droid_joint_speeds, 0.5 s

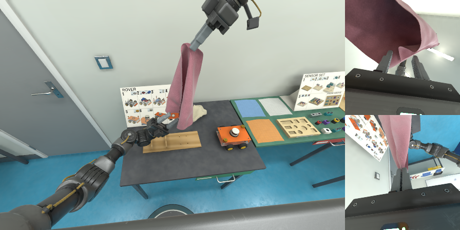R joints 124 32 -94 92 -64 41 84, 541 -109 1455, 5 57 -82, -100 9 0, 2. L joints 29 6 -37 59 -48 63 103, 513 -41 1144, 7 -76 65, 0 65 76, 50. Torso joints 936. Base. Head -5 50. Camera 127 -7 1628, 64 -6 -77, -9 -100 0

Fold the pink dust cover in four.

[0.00, 0.00, 0.00, 0.00, 0.00, 0.00, 0.00, 1.00, -0.01, -0.06, 0.06, 0.06, 0.00, -0.12, 0.04, 0.55, 0.000, 0.000, 0.000, 0.000, 0.00, 0.00]
